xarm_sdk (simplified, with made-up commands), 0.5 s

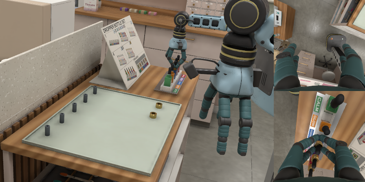R 251 -612 968, 0 0 -100, 100 -4 0, 0, tips 19 -7 131, 19 7 131, -19 11 129, -19 -18 131. L 358 403 1162, 0 0 -100, 0 -100 0, 112, tips 19 66 131, 19 -66 131, -19 -66 131, -19 66 131. Base. Camera 585 972 1459, -10 -92 -38, -99 6 10
right.set_servo_cartesian([250.5, -611.5, 967.6, -179.9, 0.1, 87.5])
right.set_gripper_position(0)
right.move_thumb(18.8, -7.4, 131.3)
right.move_index(18.6, 6.9, 130.7)
right.move_middle(-18.6, 11.2, 129.2)
right.move_ring(-18.6, -18.1, 130.8)
left.set_servo_cartesian([357.6, 403.0, 1162.4, -180.0, 0.1, 0.0])
left.set_gripper_position(850)
left.move_thumb(18.6, 66.1, 131.0)
left.move_index(18.6, -66.1, 131.0)
left.move_middle(-18.6, -66.1, 131.0)
left.move_ring(-18.6, 66.1, 131.0)
base.move(0.0, 0.0, 0.0)

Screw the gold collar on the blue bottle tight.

right.set_servo_cartesian([250.5, -611.4, 967.6, -180.0, 0.0, 87.4])
right.set_gripper_position(200)
right.move_thumb(18.8, -24.4, 131.3)
right.move_index(18.6, 19.7, 131.1)
right.move_middle(-18.6, 25.8, 131.6)
right.move_ring(-18.6, -24.9, 131.4)
left.set_servo_cartesian([357.4, 403.0, 1162.1, -180.0, 0.1, 0.0])
